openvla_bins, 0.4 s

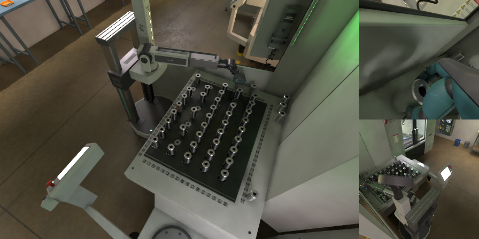R 520 -334 1623, 1 56 83, 100 3 -3, 48, tips 15 16 122, 23 80 123, 6 78 123, -9 31 78, -18 32 70. Base. Camera 1216, 0 -56 -83

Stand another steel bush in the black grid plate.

128 128 128 128 128 128 122 128 130 128 128 121 128 128 124 128 128 128 128 128 128 128 128 128 128
